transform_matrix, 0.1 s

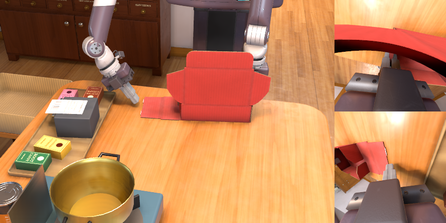R 464 -278 32, -3 54 -84, 4 -84 -54, 0. L 445 102 51, 0 -1 -100, 6 -100 1, 8. Base. Camera 1646 -13 789, -82 -11 -56, -13 99 -1
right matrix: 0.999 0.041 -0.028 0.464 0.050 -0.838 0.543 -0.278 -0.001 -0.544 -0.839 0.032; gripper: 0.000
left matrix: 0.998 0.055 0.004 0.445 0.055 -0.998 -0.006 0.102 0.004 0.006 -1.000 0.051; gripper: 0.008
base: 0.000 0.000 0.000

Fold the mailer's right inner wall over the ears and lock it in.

right matrix: 0.999 0.041 -0.028 0.466 0.050 -0.839 0.542 -0.278 -0.001 -0.543 -0.840 0.028
left matrix: 0.998 0.055 0.007 0.443 0.056 -0.998 -0.031 0.104 0.005 0.031 -1.000 0.049; gripper: 0.000
